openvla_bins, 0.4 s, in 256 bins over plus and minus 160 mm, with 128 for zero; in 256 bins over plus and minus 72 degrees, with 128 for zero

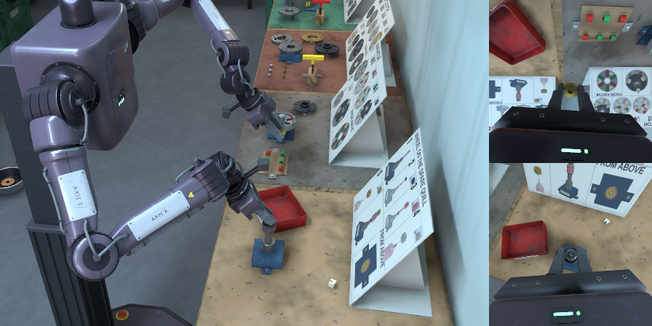R 60 133 1441, 59 57 58, 25 55 -80, 22. L 104 -91 1690, 62 64 44, 15 -66 74, 27. Base. Camera 1082, -1 -82 -57

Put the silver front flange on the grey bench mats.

107 120 111 128 129 129 0 128 128 128 128 128 128 0 128 128 128
